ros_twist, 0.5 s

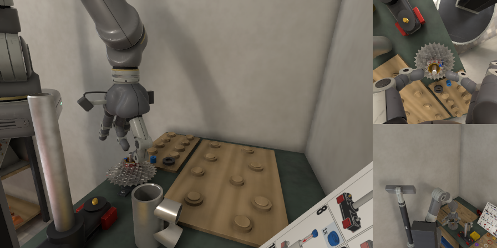R 339 -217 91, 1 -1 -100, -21 98 -1, 46, tips 0 -36 158, 30 124 157, 0 33 160, -30 124 157. Camera 259 -678 320, 43 85 -31, 90 -44 4

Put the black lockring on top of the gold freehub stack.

twist: {linear: {x: 0.032, y: 0.012, z: 0.033}, angular: {x: 0.00, y: -0.01, z: -0.27}}
gripper: {position: 0.042}
thumb: {thumb_x: 0.000, thumb_y: 0.003, thumb_z: 0.000}
index: {index_x: 0.000, index_y: 0.002, index_z: -0.002}
middle: {middle_x: 0.000, middle_y: -0.004, middle_z: 0.000}
ring: {ring_x: 0.000, ring_y: 0.002, ring_z: 0.000}
